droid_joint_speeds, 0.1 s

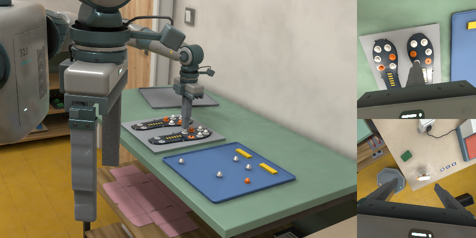R joints 4 125 3 123 -56 78 -152, 394 -455 321, 0 0 -100, 0 -100 0, 128. L joints 69 74 -77 113 -98 85 -107, 494 463 49, 0 1 -100, 58 -82 0, 0. Torso joints 722. Base. Camera 503 -921 595, -2 93 -36, 100 5 7

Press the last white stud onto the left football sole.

[0.00, 0.00, 0.00, 0.00, 0.00, 0.00, 0.00, 0.00, -0.08, -0.02, -0.03, -0.03, -0.07, -0.10, 0.00, 1.00, 0.000, 0.000, 0.000, 0.00]
